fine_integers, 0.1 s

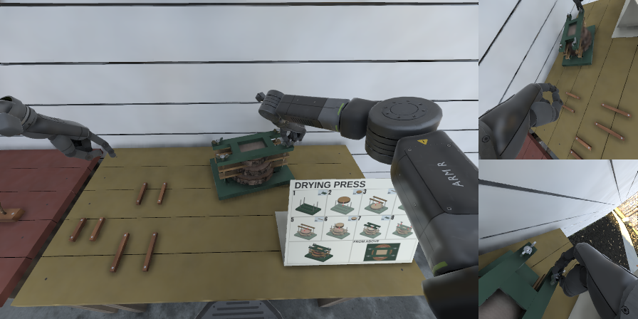R 622 -210 196, 2 -1 -100, 42 -91 2, 0, tips 0 44 118, 21 52 121, 7 66 125, -10 41 61, -22 41 55. L 399 372 337, -17 12 -98, -80 56 21, 0, tips 33 -78 94, 28 -110 121, 5 -40 64, -10 -37 59, -22 -37 55. Base. Camera 72 -1 688, 68 -3 -73, -4 -100 0
62158,-21019,19559,30562,6666,209,0,-19,4381,11825,2107,5175,12135,668,6575,12544,-1004,4092,6121,-2188,4071,5463,39878,37246,33729,14058,-26886,-2800,0,3282,-7799,9434,2828,-10951,12135,547,-4001,6405,-976,-3745,5865,-2185,-3713,5487,0,0,0

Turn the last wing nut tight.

61893,-21002,19585,30647,6572,-27,4117,1380,1581,12425,2507,7775,12535,668,7375,12444,-1004,3992,6621,-2111,3960,5850,39906,37246,33718,14059,-26885,-2817,0,3281,-7824,9452,2882,-10891,12144,547,-3989,6387,-980,-3753,5851,-2179,-3741,5502,13,0,2
